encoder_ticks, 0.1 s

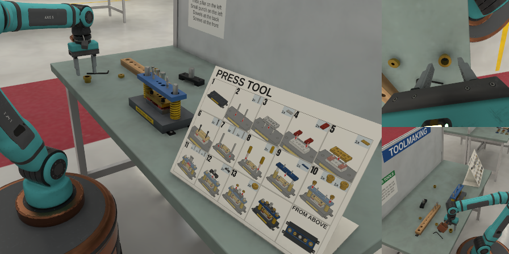R joints -10 -28 127 0 81 -57, 362 53 919, 0 0 -100, -92 39 1, 58. Base. Camera -568 -1053 1418, 74 47 -48, 54 -84 3
1937,1725,3499,2050,2970,1399,58,0,0,2048

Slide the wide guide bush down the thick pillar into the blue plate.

1940,1727,3498,2050,2970,1396,58,0,0,2048
